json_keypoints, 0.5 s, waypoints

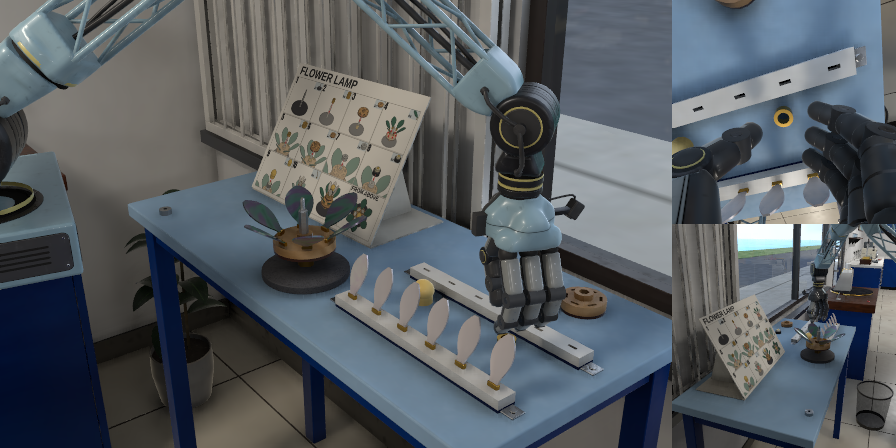R 733 -347 71, -1 1 -100, -12 -99 -1, 47, tips 0 -36 176, 30 34 178, 0 34 178, -30 34 178. Base. Camera 133 -1178 640, 34 85 -40, 92 -38 -3
{"arm": {"points": [733.8, -348.9, 191.1, 736.9, -314.4, 71.5, 729.0, -380.5, 70.7], "thumb": [0.0, -36.1, 176.0], "index": [30.3, 33.6, 178.1], "middle": [0.0, 33.8, 178.2], "ring": [-30.3, 33.7, 178.0]}, "base": [0.0, 0.0, 0.000]}

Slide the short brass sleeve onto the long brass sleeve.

{"arm": {"points": [733.3, -349.5, 173.3, 736.4, -317.7, 53.6, 729.0, -378.9, 53.0], "thumb": [0.0, -33.8, 176.0], "index": [30.3, 31.6, 178.1], "middle": [0.0, 32.2, 178.2], "ring": [-30.3, 31.7, 178.0]}, "base": [0.1, 0.0, 0.000]}
